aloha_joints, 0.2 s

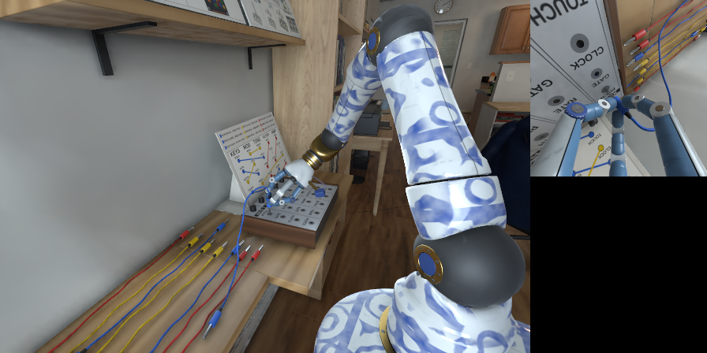R joints 47 31 -1 108 57 61 -134, 484 -201 102, 52 52 -68, 46 51 73, 11, tips 0 -12 145, 14 6 146, -13 6 146. Torso joints 523. Base. Camera 120 356 459, 53 -76 -39, -83 -56 -4
[0.824, 0.537, -0.025, 1.890, 1.000, 1.071, -2.337, 0.08, 0.000, -0.012, 0.145, 0.014, 0.006, 0.146, -0.013, 0.006, 0.146, 0.523, 0.000, 0.000, 0.000]

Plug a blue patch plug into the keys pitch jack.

[0.826, 0.551, -0.022, 1.894, 1.008, 1.059, -2.352, 0.00, 0.000, -0.012, 0.145, 0.010, 0.006, 0.145, -0.009, 0.005, 0.144, 0.523, 0.000, 0.000, 0.000]
